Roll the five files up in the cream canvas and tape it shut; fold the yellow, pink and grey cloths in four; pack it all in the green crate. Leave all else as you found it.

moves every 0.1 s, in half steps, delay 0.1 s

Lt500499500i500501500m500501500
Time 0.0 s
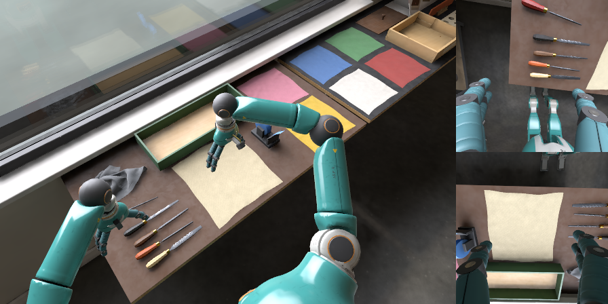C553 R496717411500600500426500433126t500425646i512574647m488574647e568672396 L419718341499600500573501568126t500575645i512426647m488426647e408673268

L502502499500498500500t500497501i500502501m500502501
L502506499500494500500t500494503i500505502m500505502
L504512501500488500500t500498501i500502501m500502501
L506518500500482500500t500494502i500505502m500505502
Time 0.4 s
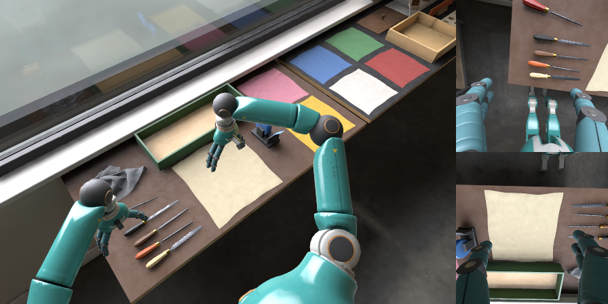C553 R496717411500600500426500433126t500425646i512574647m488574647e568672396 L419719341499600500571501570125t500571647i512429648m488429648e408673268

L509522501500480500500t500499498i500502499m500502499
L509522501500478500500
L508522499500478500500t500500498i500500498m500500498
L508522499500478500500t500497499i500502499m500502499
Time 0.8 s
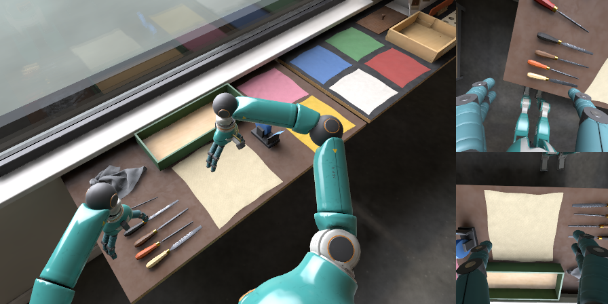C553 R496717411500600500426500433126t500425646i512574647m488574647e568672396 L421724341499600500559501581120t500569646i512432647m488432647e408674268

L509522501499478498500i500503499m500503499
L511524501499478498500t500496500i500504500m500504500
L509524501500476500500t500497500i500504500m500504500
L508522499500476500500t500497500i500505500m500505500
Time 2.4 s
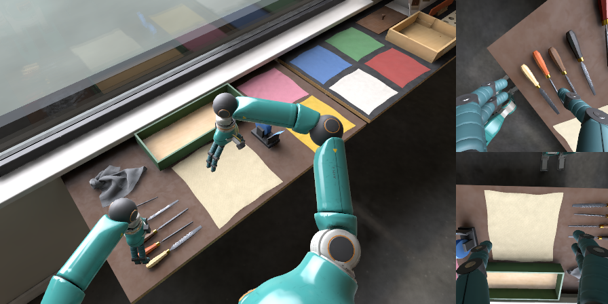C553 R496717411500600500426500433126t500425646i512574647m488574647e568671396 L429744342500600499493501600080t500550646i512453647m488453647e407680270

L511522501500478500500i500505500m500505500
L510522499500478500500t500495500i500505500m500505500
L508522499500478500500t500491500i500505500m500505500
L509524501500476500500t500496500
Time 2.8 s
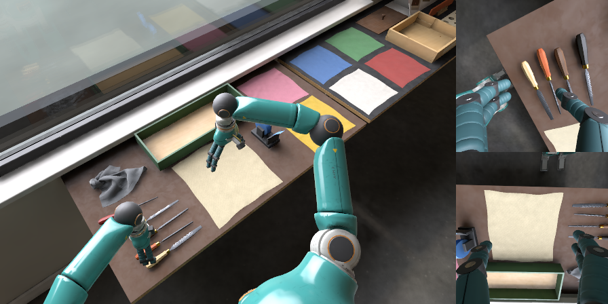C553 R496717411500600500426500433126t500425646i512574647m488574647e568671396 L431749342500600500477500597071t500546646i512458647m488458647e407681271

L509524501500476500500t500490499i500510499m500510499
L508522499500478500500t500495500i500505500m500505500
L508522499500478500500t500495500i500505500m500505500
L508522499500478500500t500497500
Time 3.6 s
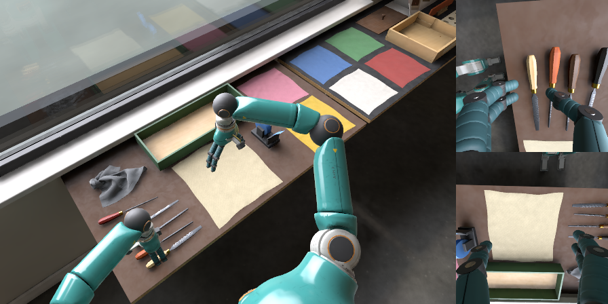C553 R496717411500600500426500433126t500425646i512574647m488574647e568671396 L435759342500600500445500583043t500531645i512470646m488470646e407686273

L506518500500484500500t500490498i500507499m500507499e502500506
L504512501500488500500t500499500i500501500m500501500
L503506501500492500500t500494499i500505499m500505499
L501500502t500503501i500498501m500498501
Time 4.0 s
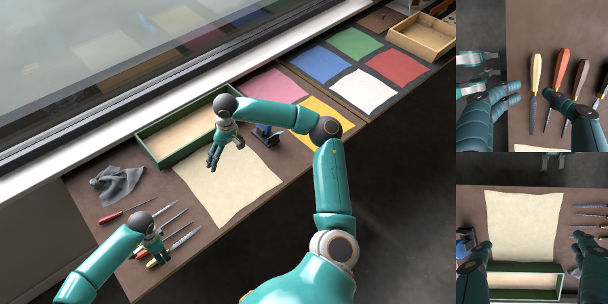C553 R496717411500600500426500433126t500425646i512574647m488574647e568673396 L436763342500600500435500576034t500526644i512475646m488475646e407687275

Lt500503501
hold
hold
L500504500
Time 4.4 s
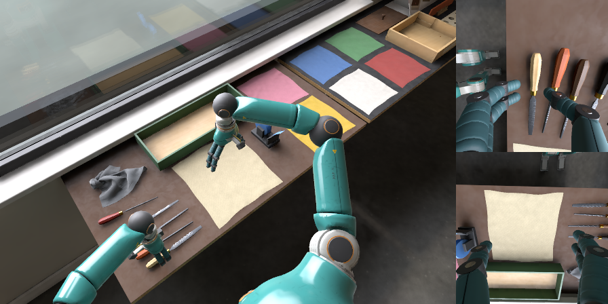C553 R496717411500600500426500433126t500425646i512574647m488574647e568672396 L436763342500600500435500576037t500528645i512473646m488473646e407686275

L500512500i500501500m500501500
L500520500t500498500i500502500m500502500
L501528502t500495499i500504499m500504499
L503532503500502500500t500498500i500501500m500501500
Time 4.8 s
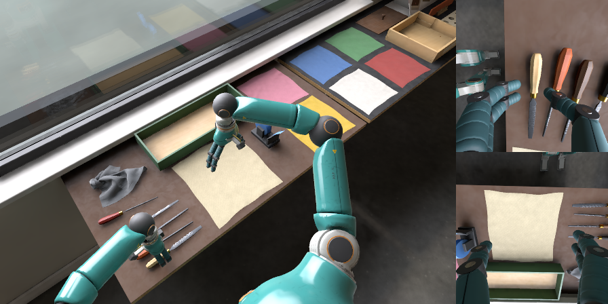C553 R496717411500600500426500433126t500425646i512574647m488574647e568672396 L436766342500600500435500576036t500527645i512474646m488474646e407688275

L503532501
L501528502
L501522502
L501514502
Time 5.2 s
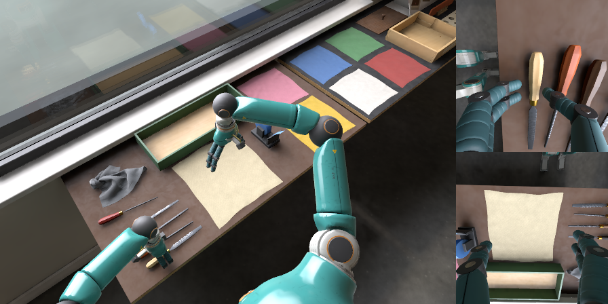C553 R496717411500600500426500433126t500425646i512574647m488574647e568672396 L436773343500600500435500576033t500526645i512475646m488475646e407692277

hold
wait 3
L500502500
L500504500
L500506500
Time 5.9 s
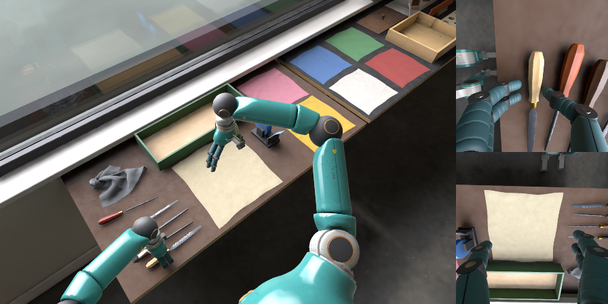C553 R496717411500600500426500433126t500425646i512574647m488574647e568672396 L436774343500600500435500576033t500526645i512475646m488475646e408693277

L500506500
hold
L500500500
Lt500501500
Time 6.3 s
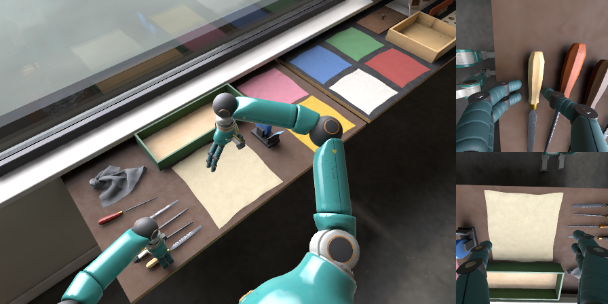C553 R496717411500600500426500433126t500425646i512574647m488574647e568672396 L436775343500600500435500576033t500526645i512475646m488475646e408693277

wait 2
Lt500501501
hold
Lt500498500i500502500m500502500
Lt500497500
L498500501t500492498i500506499m500506499
Lt500486495i500510497m500510497
L498500501t500483494i500514496m500514496
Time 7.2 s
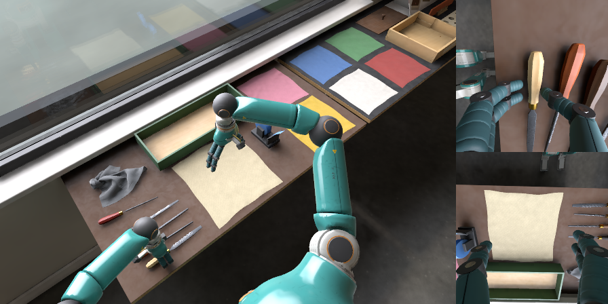C553 R496717411500600500426500433126t500425646i512574647m488574647e568672396 L436775343500600500435500576025t500521645i512479646m488479646e408693277

Lt500489496i500510497m500510497
Lt500496500i500505500m500504500
Lt500500501i500502501m500501501
Lt500495498i500505499m500503499
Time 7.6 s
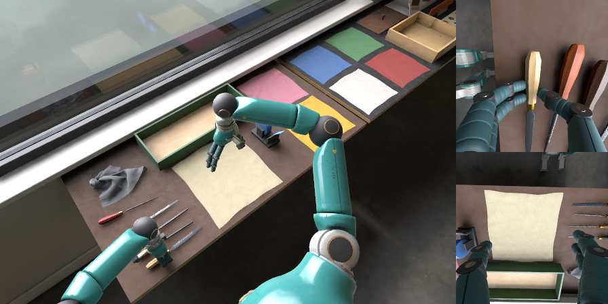C553 R496717411500600500426500433126t500425646i512574647m488574647e568672396 L436775343500600500435500576016t500516644i512483645m488484645e408693277

Lt500492497i500506498m500505498
Lt500488495i500509496m500508497
Lt500486494i500511496m500510497
Lt500483492i500513494m500512495
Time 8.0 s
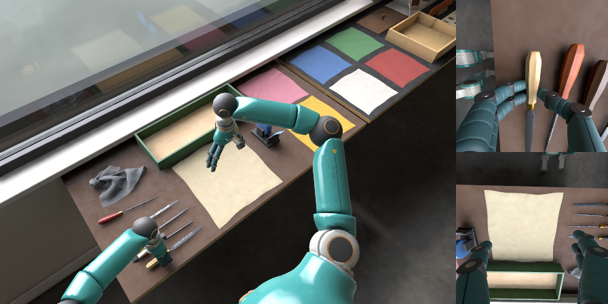C553 R496717411500600500426500433126t500425646i512574647m488574647e568672396 L436775343500600500435500576015t500516644i512484645m488484645e408693277

Lt500481491i500515494m500514495
hold
Lm500514495
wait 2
L500492500
L500484500
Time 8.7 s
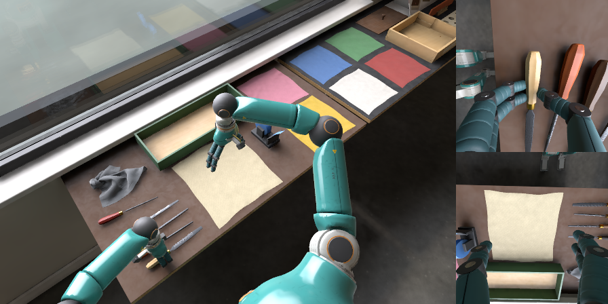C553 R496717411500600500426500433126t500425646i512574647m488574647e568672396 L436775343500600500435500576014t500515643i512484645m488485645e408693277

L500476500
L501470502
L501466502
L500466500
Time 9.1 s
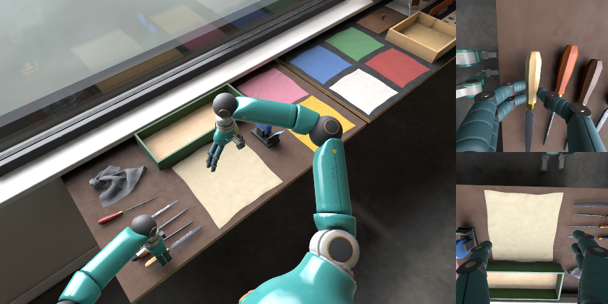C553 R496717411500600500426500433126t500425646i512574647m488574647e568672396 L436770343500600500435500576014t500515643i512484645m488485645e407691277

L498472501
L498482501
L500490500
hold
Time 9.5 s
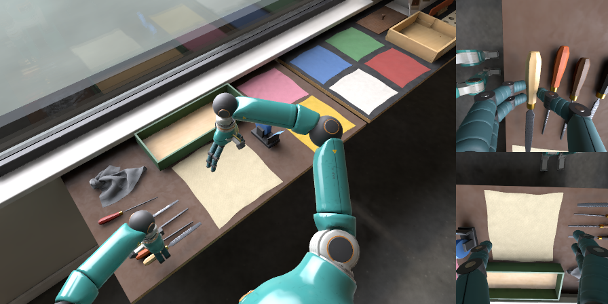C553 R496717411500600500426500433126t500425646i512574647m488574647e568672396 L436764343500600500435500576014t500515643i512484645m488485645e408688276

hold
hold
B500499500
B501496499
B503492498
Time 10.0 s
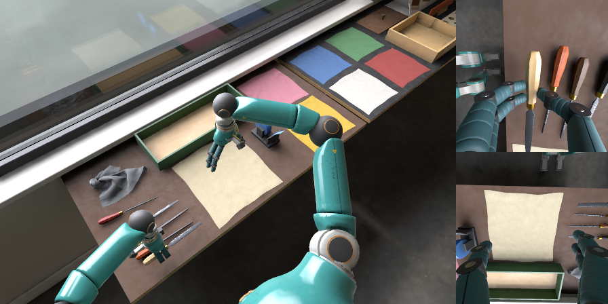C553 R496717411500600500426500433126t500425646i512574647m488574647e568672396 L436764344500600500435500576014t500515643i512484645m488485645e408688276

B505487497
B506483497
B507479496
B509475495
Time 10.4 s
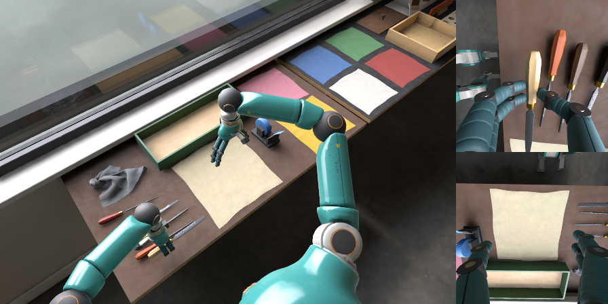C553 R501717417500600500426500433126t500425646i512574647m488574647e572672401 L440764350500600500436500577014t500515643i512484645m488485645e410688282

B510472495
B511470494
B511467493
B512465493
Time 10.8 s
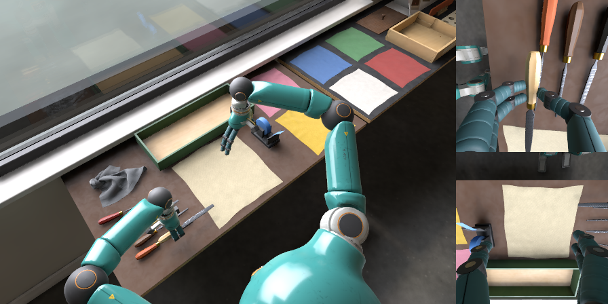C553 R510717430500600500424500435126t500425646i512574647m488574647e580672411 L448764364500600500437500578014t500515643i512484645m488485645e417688295

B512464493
B513463493
B513463493
B513463493
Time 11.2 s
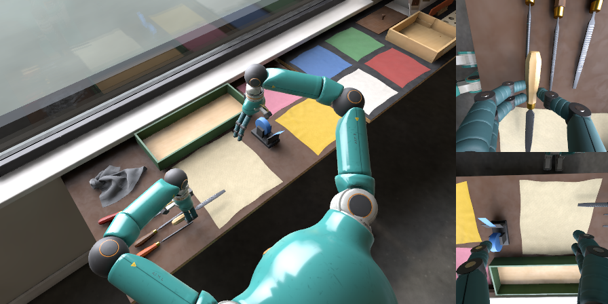C553 R522717445500600500423500436126t500425646i512574647m488574647e591672425 L458764381500600500439500579014t500515643i512484645m488485645e425688312

B512464492
B512465493
B512467493
B511469494
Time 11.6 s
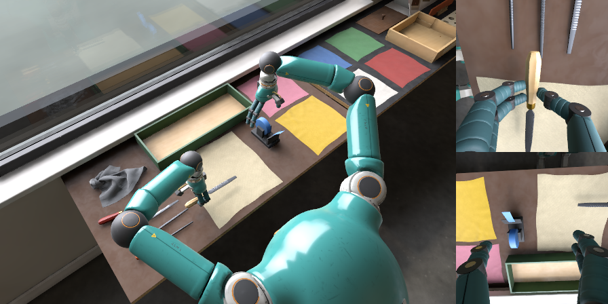C553 R534717460500600500422500438126t500425646i512574647m488574647e603672439 L469764397500600500441500581014t500515643i512484645m488485645e435688330

B510472494
B508475495
B507478496
B506482497
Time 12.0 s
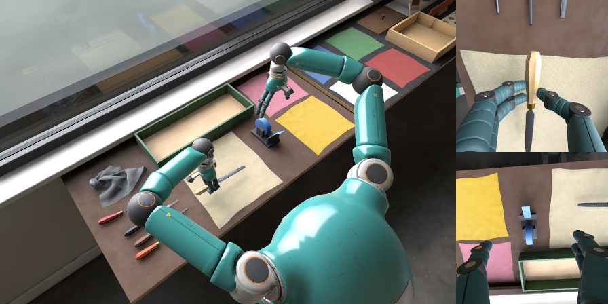C553 R543717472500600500420500439126t500425646i512574647m488574647e612672449 L477764410500600500442500582014t500515643i512484645m488485645e442688344

B505486497
B504491498
B502495499
hold
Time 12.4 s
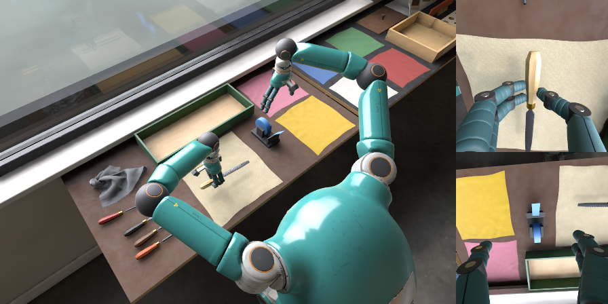C553 R548717477500600500420500440126t500425646i512574647m488574647e617672455 L481764416500600500443500582014t500515643i512484645m488485645e446688350

hold
hold
hold
hold
L505504496500498500500
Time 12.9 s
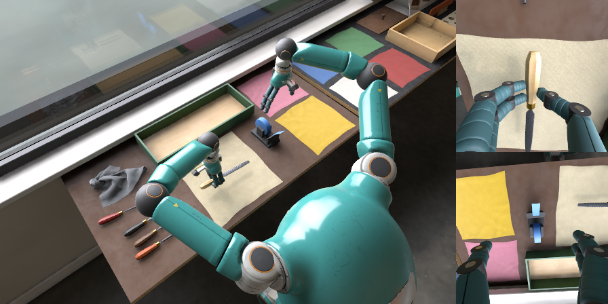C553 R547717477500600500420500440126t500425646i512574647m488574647e618672455 L481764415500600500443500582014t500515643i512484645m488485645e446688351

L512508492
L519512488500496500500
L525514486500494500500
L526516483500494500500
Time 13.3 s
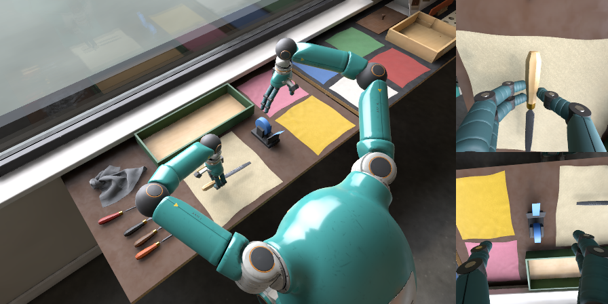C553 R548717477500600500420500440126t500425646i512574647m488574647e618672455 L484765414500600500441500581014t500515643i512484645m488485645e446688351

L524516484500494500500
L521512487
L516508491500498500500
L506506494
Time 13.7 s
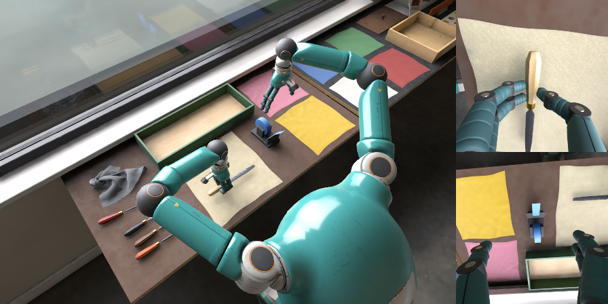C553 R548717477500600500420500440126t500425646i512574647m488574647e618672455 L489769411500600500438500579014t500515643i512484645m488485645e446689352

L501502497
hold
hold
L500504500
L500510500
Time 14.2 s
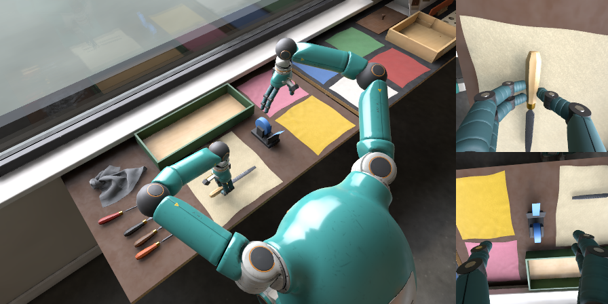C553 R548717477500600500420500440126t500425646i512574647m488574647e618672455 L490769410500600500438500578014t500515643i512484645m488485645e446690352

L500514500
L500512500
L500512500
L501512502
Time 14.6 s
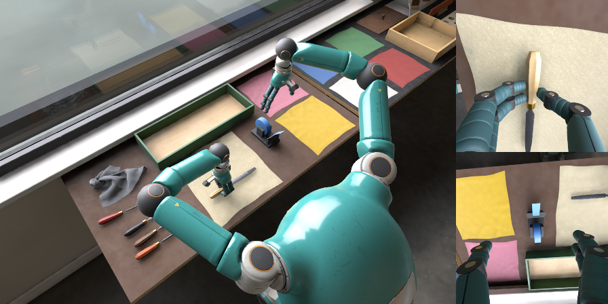C553 R548717477500600500420500440126t500425646i512574647m488574647e618672455 L490772410500600500438500578014t500515643i512484645m488485645e446691352

hold
L500502500
hold
hold
hold
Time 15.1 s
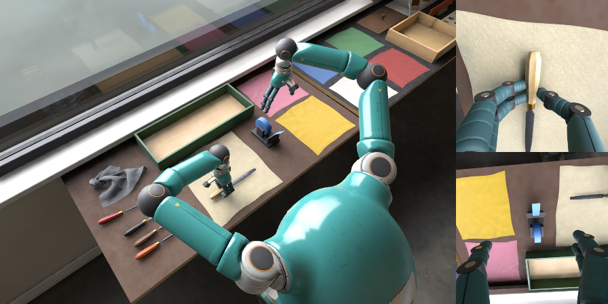C553 R548717477500600500420500440126t500425646i512574647m488574647e618672455 L490774410500600500438500578014t500515643i512484645m488485645e447692352

L500502500
L500504500
L500504500
L500502500
L500504500
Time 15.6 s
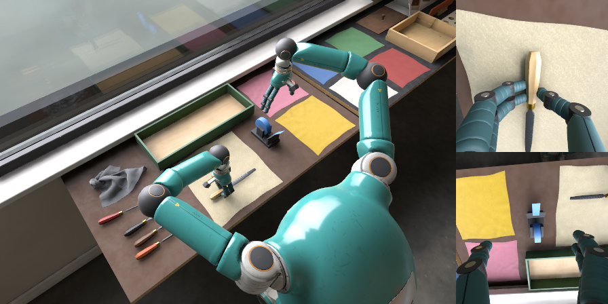C553 R548717477500600500420500440126t500425646i512574647m488574647e618672455 L490774410500600500438500578014t500515643i512484645m488485645e447692352

L500504500
L500500500
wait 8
Lt500485494i500512497m500512496
L500500500t500488495i500509497m500509497
Lt500494498i500505499m500505499
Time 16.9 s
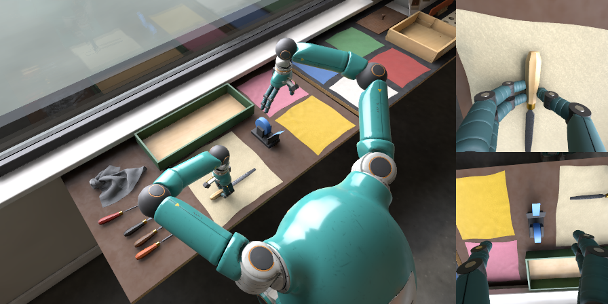C553 R548717477500600500420500440126t500425646i512574647m488574647e618672455 L490775410500600500438500578014t500515643i512484645m488485645e447693353

Lt500499500i500501500m500501500
Lt500501500i500499500m500499500
Lt500502499i500498499m500498499
Li500498499m500498499
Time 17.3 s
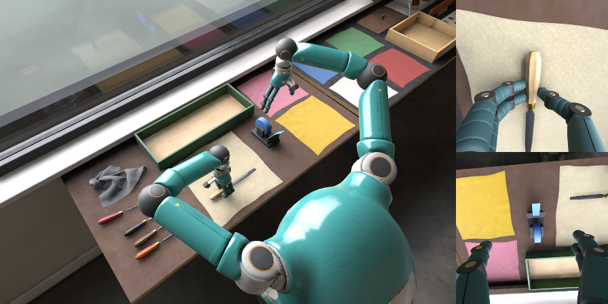C553 R548717477500600500420500440126t500425646i512574647m488574647e618672455 L490775410500600500438500578017t500517644i512483646m488483646e447693353

Lm500498500
hold
Lt500501500
Lt500505501i500496501m500495501
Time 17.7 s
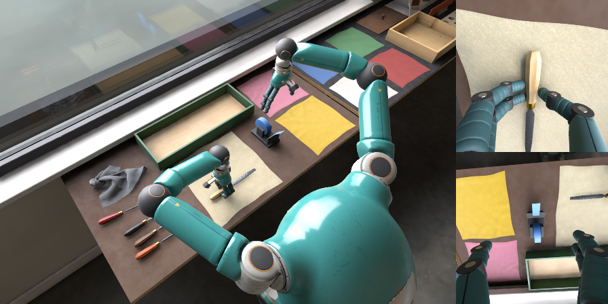C553 R548717477500600500420500440126t500425646i512574647m488574647e618672455 L490775410500600500438500578020t500518643i512481645m488481645e447693353

Lt500506502i500495501
Lt500506502m500495501
hold
Li500498500
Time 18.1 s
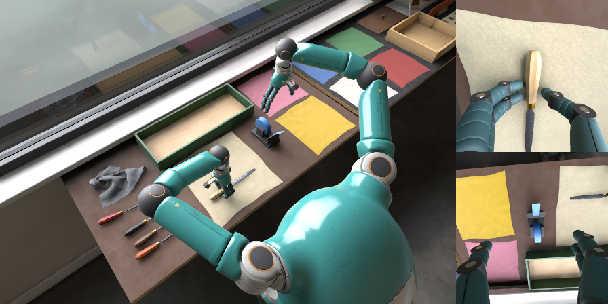C553 R548717477500600500420500440126t500425646i512574647m488574647e618672455 L490775410500600500438500578030t500524645i512477646m488477646e447693353

Lt500501500
Lt500501500m500499500
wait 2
L500492500
L499482498t500501500i500499500m500499500
L499470498
